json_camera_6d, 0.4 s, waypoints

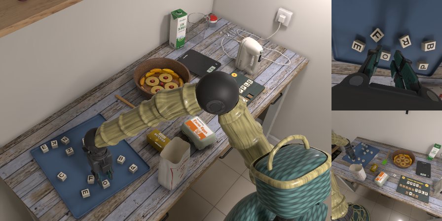R -247 258 1317, -4 68 73, 82 -40 41, 33. Base. Camera 1217, 4 -67 -74
{"arm": {"position": [-0.247, 0.258, 1.317], "rotation": [-0.576, -0.616, 0.538, 0.817, -0.401, 0.415], "gripper": 0.033}, "base": [0.000, 0.000, 0.000]}

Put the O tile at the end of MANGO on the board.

{"arm": {"position": [-0.249, 0.279, 1.339], "rotation": [-0.583, -0.612, 0.535, 0.812, -0.407, 0.419], "gripper": 0.033}, "base": [0.000, 0.000, 0.000]}
